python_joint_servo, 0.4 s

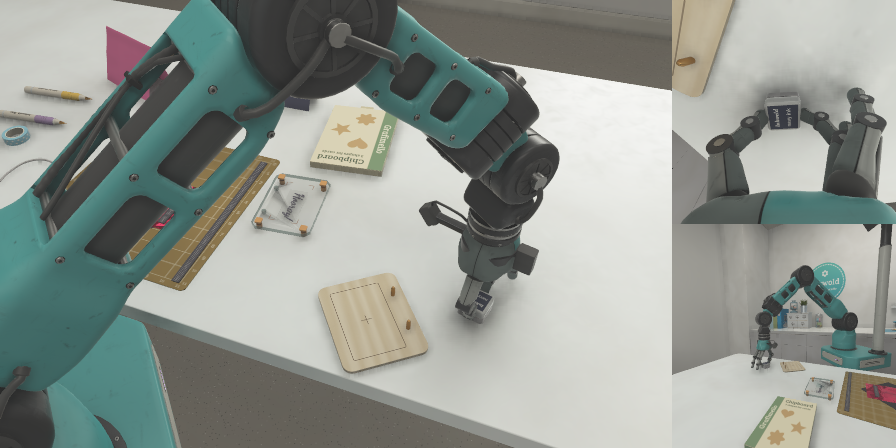R joints -4 46 96 0 39 -27, 541 39 24, 0 0 -100, 85 52 0, 28, tips 0 -23 121, 19 66 121, 0 20 122, -19 66 121. Camera 200 -330 623, 27 66 -70, 92 -40 -3
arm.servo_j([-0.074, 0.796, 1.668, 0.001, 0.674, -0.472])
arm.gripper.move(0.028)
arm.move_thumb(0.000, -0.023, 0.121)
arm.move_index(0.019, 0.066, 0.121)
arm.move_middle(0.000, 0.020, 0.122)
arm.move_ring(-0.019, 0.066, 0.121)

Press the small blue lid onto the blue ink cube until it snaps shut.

arm.servo_j([-0.074, 0.822, 1.671, 0.001, 0.645, -0.472])
arm.gripper.move(0.013)
arm.move_thumb(0.000, 0.006, 0.108)
arm.move_middle(0.000, -0.020, 0.098)
